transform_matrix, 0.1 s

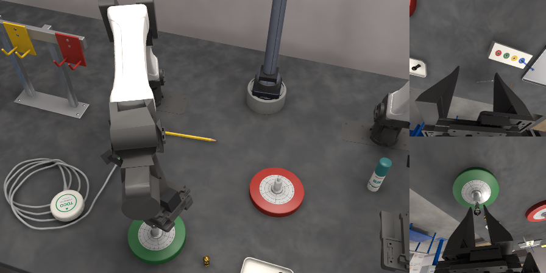R 437 -169 81, 9 22 -97, -92 38 0, 25. L 397 295 111, -3 -3 -100, 0 100 -3, 75. Camera 814 34 827, -62 -15 -77, -22 97 -2
right matrix: -0.371 -0.925 0.089 0.437 -0.898 0.381 0.221 -0.169 -0.238 0.002 -0.971 0.081; gripper: 0.025
left matrix: -1.000 -0.004 -0.028 0.397 -0.003 1.000 -0.030 0.295 0.028 -0.030 -0.999 0.111; gripper: 0.075

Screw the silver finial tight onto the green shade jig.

right matrix: 0.051 -0.999 -0.014 0.439 -0.969 -0.052 0.243 -0.169 -0.243 0.001 -0.970 0.082
left matrix: -1.000 -0.003 -0.027 0.397 -0.002 1.000 -0.030 0.294 0.027 -0.030 -0.999 0.111
